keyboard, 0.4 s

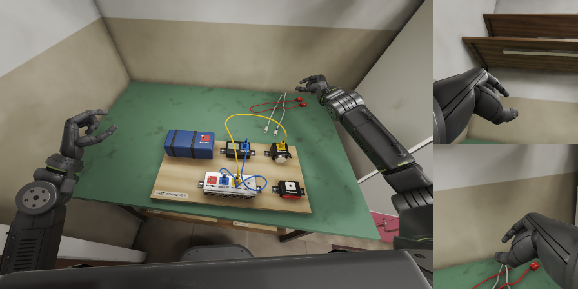R 323 365 558, -54 53 65, 59 -31 75, 10, tips 12 23 105, 13 55 105, 6 36 62, -8 34 56, -18 33 50. L -273 292 292, 68 16 72, 36 78 -52, 15, tips 13 -20 105, 13 -59 105, 6 -37 62, -8 -34 55, -18 -33 50. Base. Head -3 53. Camera 531, 0 80 60, 100 0 0

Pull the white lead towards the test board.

R> d6 f34 w40 k6 e14 j7 x1 L> x1
